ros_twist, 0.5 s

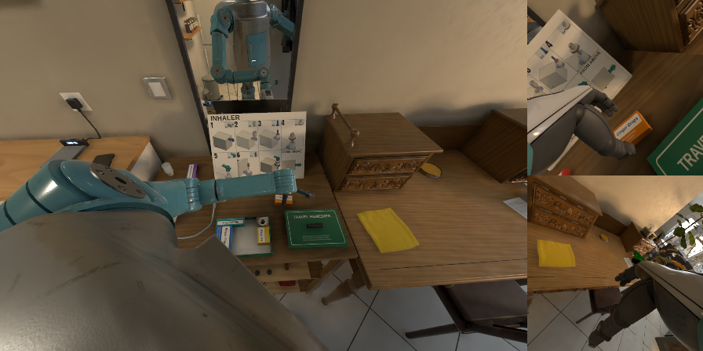R 451 -370 289, 0 0 -100, 100 0 0, 96, tips 15 -12 123, 21 106 124, 4 106 125. L 478 277 56, 0 0 -100, -81 -59 0, 67, tips 15 -6 124, 21 -87 126, 4 -88 126. Base. Head 42 48. Camera 104 53 635, 50 45 -74, 67 -74 0

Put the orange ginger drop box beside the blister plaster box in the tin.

right_twist: {linear: {x: 0.000, y: 0.000, z: 0.000}, angular: {x: 0.00, y: 0.00, z: 0.00}}
right_gripper: {position: 0.096}
right_thumb: {thumb_x: 0.000, thumb_y: 0.000, thumb_z: 0.000}
right_index: {index_x: 0.000, index_y: 0.000, index_z: 0.000}
right_middle: {middle_x: 0.000, middle_y: 0.000, middle_z: 0.000}
left_twist: {linear: {x: 0.000, y: -0.003, z: -0.033}, angular: {x: 0.00, y: 0.00, z: -0.02}}
left_gripper: {position: 0.056}
left_thumb: {thumb_x: 0.000, thumb_y: -0.013, thumb_z: 0.000}
left_index: {index_x: 0.000, index_y: 0.009, index_z: 0.000}
left_middle: {middle_x: 0.000, middle_y: 0.011, middle_z: 0.000}
cmd_vel: {linear: {x: 0.000, y: 0.000}, angular: {z: 0.000}}
head: {pan: 0.00, tilt: 0.00}
